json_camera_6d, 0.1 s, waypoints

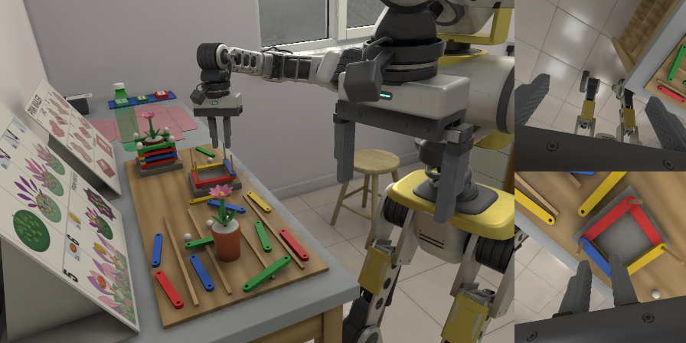R -89 -71 944, 6 92 38, -98 -2 19, 21. L 143 18 406, 7 90 43, -62 -30 72, 110. Base. Camera 1355, -7 -90 -43
{"right": {"position": [-0.089, -0.071, 0.944], "rotation": [-0.182, 0.382, -0.906, -0.982, -0.016, 0.190], "gripper": 0.021}, "left": {"position": [0.143, 0.018, 0.406], "rotation": [-0.779, 0.322, -0.537, -0.622, -0.299, 0.723], "gripper": 0.110}, "base": [0.000, 0.000, 0.000]}

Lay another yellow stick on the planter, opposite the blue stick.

{"right": {"position": [-0.096, -0.065, 0.929], "rotation": [-0.344, 0.354, -0.869, -0.938, -0.090, 0.335], "gripper": 0.021}, "left": {"position": [0.142, 0.018, 0.406], "rotation": [-0.779, 0.322, -0.537, -0.622, -0.300, 0.723], "gripper": 0.110}, "base": [0.000, 0.000, -0.001]}
